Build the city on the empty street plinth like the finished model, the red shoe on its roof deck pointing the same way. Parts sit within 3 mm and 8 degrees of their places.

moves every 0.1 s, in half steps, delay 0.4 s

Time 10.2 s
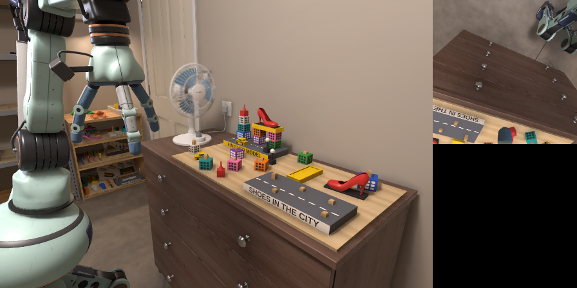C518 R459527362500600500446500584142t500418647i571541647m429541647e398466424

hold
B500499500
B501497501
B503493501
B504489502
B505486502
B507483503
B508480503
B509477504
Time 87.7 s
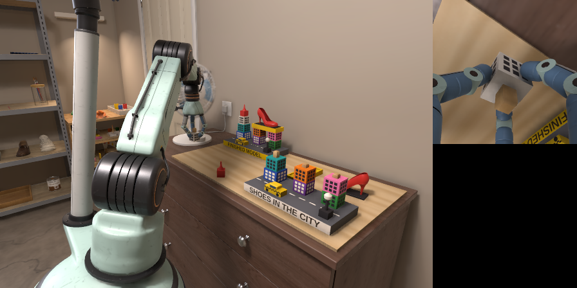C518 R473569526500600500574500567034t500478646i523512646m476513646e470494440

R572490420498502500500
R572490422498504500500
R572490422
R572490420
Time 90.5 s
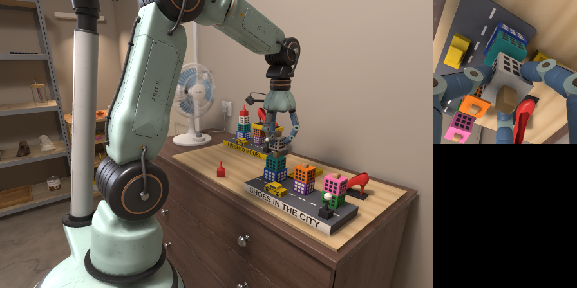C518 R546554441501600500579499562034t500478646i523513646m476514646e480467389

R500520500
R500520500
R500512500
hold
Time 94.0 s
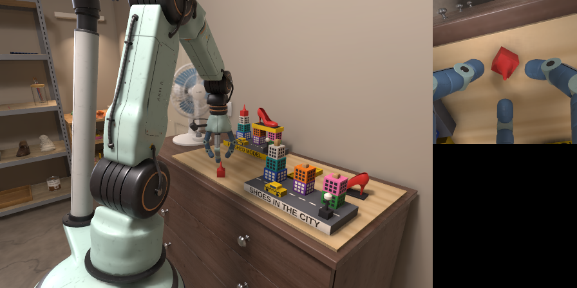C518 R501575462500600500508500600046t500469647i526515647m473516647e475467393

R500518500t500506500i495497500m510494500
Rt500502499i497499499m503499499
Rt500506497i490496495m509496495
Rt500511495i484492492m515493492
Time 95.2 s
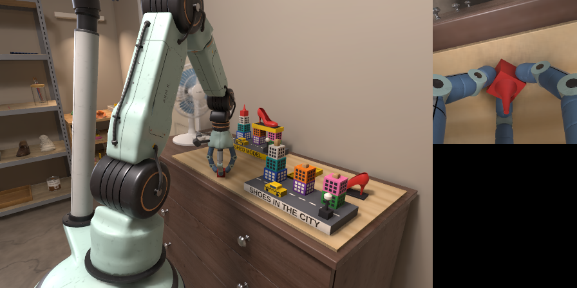C518 R503588462500600500507500600025t500482646i519510647m480510647e479470401

R504404499500528500500
R518406493500532500500
R533414486500532500500
R553430478498532502500t500511495i481492490m519493491
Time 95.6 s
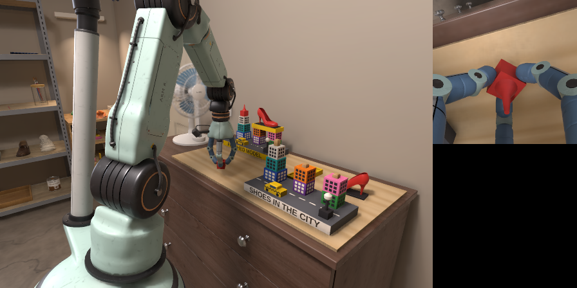C518 R503577462500600500515500599025t500482646i519510647m480510647e476467395

R573444471498532502500
R584462467500530500500
R588476464500528498500
R591482460498526498500
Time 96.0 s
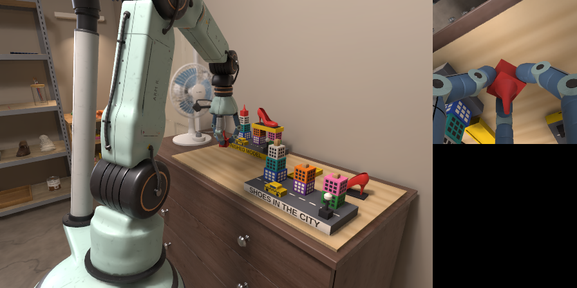C518 R506557461500600501537499593025t500482646i519510647m480510647e473465386

R591482462498526500500
R591482462500528500500
R584484465498526498500
R566486472498520498500
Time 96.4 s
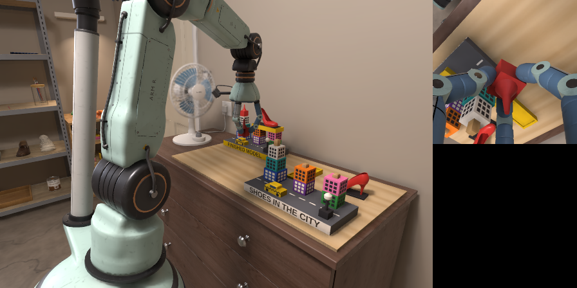C518 R524548454499600501557500582025t500482646i519510647m480511647e474465386

R547490480500514498500i480493490
R525496488
hold
R500500500498500500500
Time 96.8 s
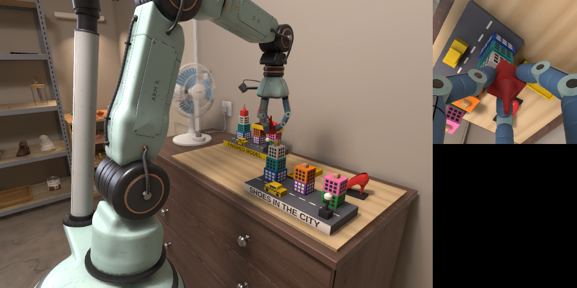C518 R543544445499600500572500569025t500482646i519510647m480511647e479467389

hold
hold
R489508496500500498500
R478516490
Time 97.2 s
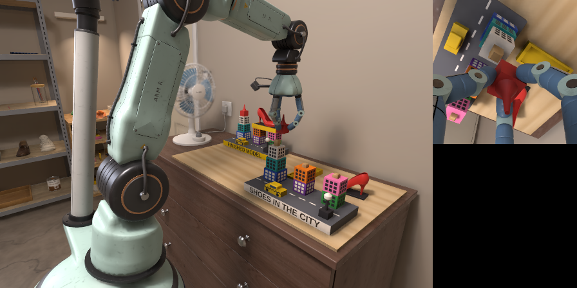C518 R550543442500600501577500564025t500482646i519511647m480511647e482467390

R480520490502500498500
R489520494t500510496m520494491
R496518497
R498514500
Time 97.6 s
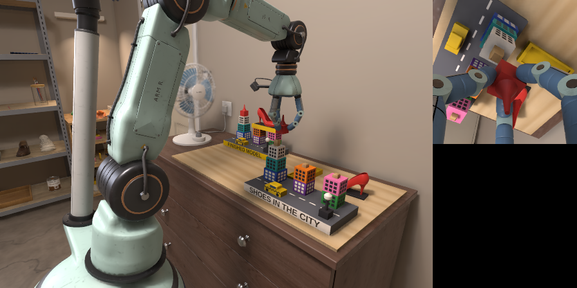C518 R549543442500600500577500564025t500482646i519511647m480511647e481467390

R500514500
R500518500
R500520500
R500520502
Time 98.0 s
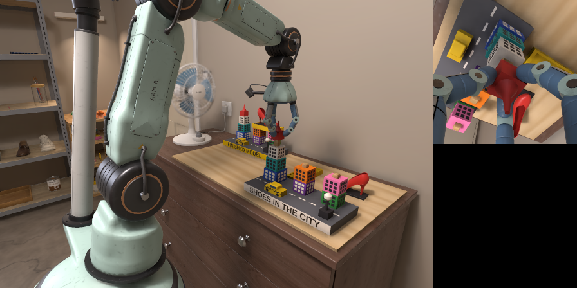C518 R546547441501600501577499564025t500483646i519511647m481511647e479466388

R500512500i480494490
R500504500
hold
hold
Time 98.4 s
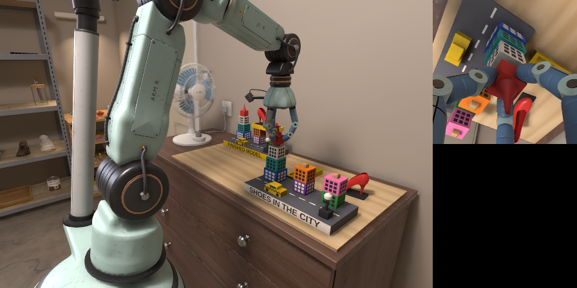C518 R546551441501600501577499564025t500483646i519511647m481512647e479467388

Rt500504498i489497496m510496496
R500500500t500499500i500499500m501500500
Rt500498500i502501500m498501500
R502496500t500496500i503502500m497502500
R502478500500494500500t500490500i506504499m493504499
R500454500500488500500t500490500i506504499
R500434500500474500500i503502500m498501500
R502428502498458500500t500493500i504502500m497502500
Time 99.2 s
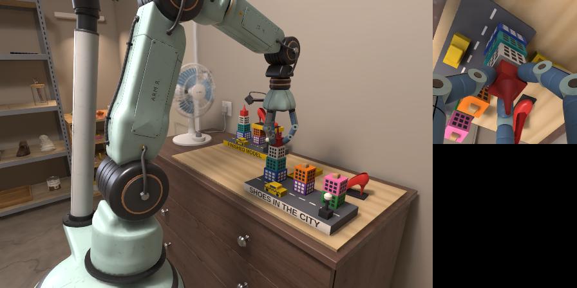C518 R546553441501600501577499564027t500482646i520511647m479512647e480467389

R507444505498456500500t500484500i513508500m487507500
R513468509500460502500t500476500i521512500m479512500
R523498517500460502500t500480500
R534526525500456500500
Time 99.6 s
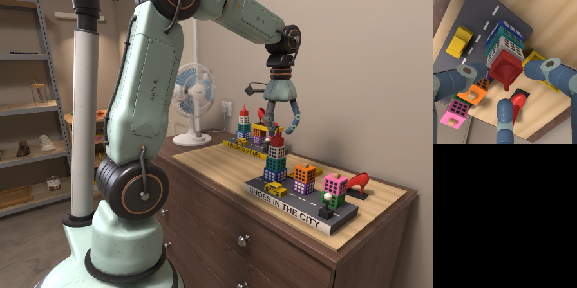C518 R546543441501600501569498572044t500471646i526515646m473516646e478466387

R547550533500448500500
R556564537500444500500
R560570540500442498500
R559572542500440498500
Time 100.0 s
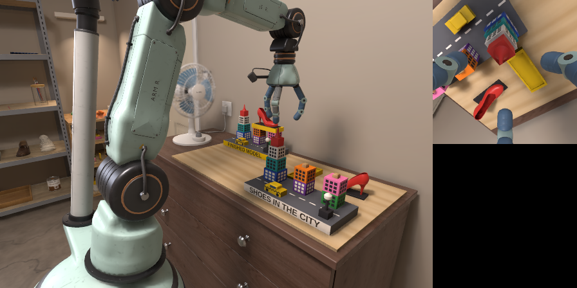C518 R549536443500600501543499590085t500449646i543525647m457525647e481467389

R559572542500438500500
R558572540500440500500
R545574531500442498500
R531574520502448498500
